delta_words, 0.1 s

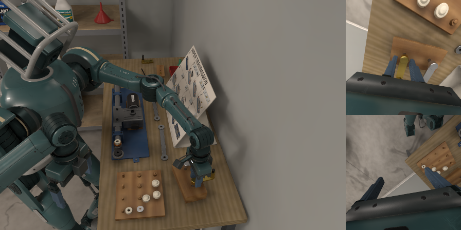R -237 671 483, -1 100 0, 37 0 93, 110. L 117 852 652, 0 100 0, -32 0 95, 33. Base. Camera 928, 3 65 76, 100 -4 0

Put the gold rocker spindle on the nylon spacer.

L down 3 tipaway 0 B500500500
